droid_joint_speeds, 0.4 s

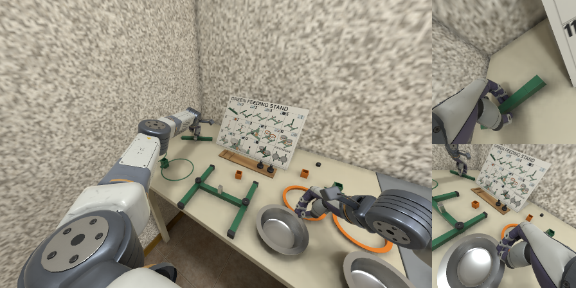R joints 74 31 -75 114 62 -65 60, 484 43 941, -17 30 -94, 87 49 0, 0, tips 16 41 123, 24 50 125, 6 49 124, -10 41 61, -21 40 55. L joints 87 53 -105 30 84 -46 20, 645 706 866, -9 12 -99, -80 -60 -1, 26, tips 15 -26 124, 24 -67 125, 6 -67 125, -10 -40 66, -21 -39 59. Torso joints 633. Base. Head 42 34. Camera 116 59 1364, 62 56 -55, 67 -74 0

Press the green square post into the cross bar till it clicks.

[0.00, 0.00, 0.00, 0.00, 0.00, 0.00, 0.00, 1.00, 0.000, 0.000, 0.000, 0.000, 0.000, 0.000, 0.000, 0.000, 0.000, 0.000, 0.000, 0.000, 0.000, 0.000, 0.000, 0.00, 0.00, 0.00, 0.00, 0.00, 0.00, 0.00, 0.85, 0.000, -0.008, 0.000, 0.000, 0.015, 0.000, 0.000, 0.012, 0.000, 0.000, 0.000, 0.000, 0.000, 0.000, 0.000, 0.000, 0.000, 0.000, 0.000, 0.00, 0.00]
